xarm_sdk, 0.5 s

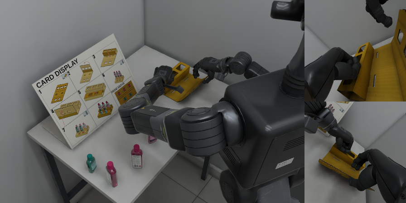R 522 -94 103, 26 13 -96, 84 45 29, 28, tips 15 24 124, 23 67 125, 6 66 124, -10 41 62, -21 39 56. L 629 9 37, 38 -32 -87, -69 53 -50, 0, tips 34 -68 98, 21 -42 63, 6 -41 64, -10 -37 58, -22 -37 55. Base. Camera -409 528 1074, 65 -27 -71, -39 -92 0
right.set_servo_cartesian([521.6, -93.7, 102.6, 163.1, 0.2, 118.1])
right.set_gripper_position(244)
right.move_thumb(14.7, 23.5, 123.8)
right.move_index(23.2, 66.5, 124.5)
right.move_middle(5.9, 65.5, 124.2)
right.move_ring(-9.6, 40.8, 62.1)
right.move_little(-21.5, 39.3, 56.0)
left.set_servo_cartesian([628.6, 9.1, 36.9, -150.3, -1.3, -128.2])
left.set_gripper_position(0)
left.move_thumb(33.9, -68.2, 97.5)
left.move_index(20.7, -42.4, 62.9)
left.move_middle(5.5, -40.5, 64.0)
left.move_ring(-9.9, -37.3, 58.4)
left.move_little(-21.9, -37.1, 54.5)
base.move(0.0, 0.0, 0.0)

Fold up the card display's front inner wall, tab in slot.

right.set_servo_cartesian([523.4, -92.9, 101.2, 163.1, 0.1, 118.1])
right.set_gripper_position(39)
right.move_thumb(15.8, 40.6, 120.7)
right.move_index(22.3, 58.9, 123.7)
right.move_middle(5.9, 58.0, 123.2)
right.move_ring(-9.6, 40.8, 60.6)
right.move_little(-20.6, 40.0, 54.5)
left.set_servo_cartesian([627.2, 10.6, 18.3, -150.8, 0.0, -128.0])
left.move_thumb(32.1, -54.3, 107.7)
left.move_index(20.7, -42.3, 63.1)
left.move_middle(5.7, -40.7, 63.8)
left.move_ring(-9.9, -36.7, 59.1)
left.move_little(-22.0, -37.3, 54.0)
base.move(0.0, 0.1, 0.0)
